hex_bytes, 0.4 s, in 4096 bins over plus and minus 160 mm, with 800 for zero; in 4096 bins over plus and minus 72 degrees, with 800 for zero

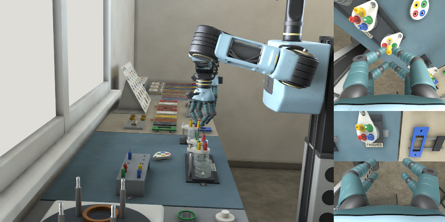R 208 341 1718, 0 100 0, 2 0 100, 55, tips 18 -35 131, 19 35 131, -19 36 131, -19 -35 131. L 149 359 1435, 0 100 -1, -68 1 73, 7, tips 19 11 131, 19 -13 131, -19 -7 129, -19 7 129. Base. Camera 1313, 1 22 98, 100 -3 0

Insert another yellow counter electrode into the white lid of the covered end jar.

80080080080080080082780080080080080080080080080080080080080181385781A804800FFF800800800800800800800800800800800800800800800
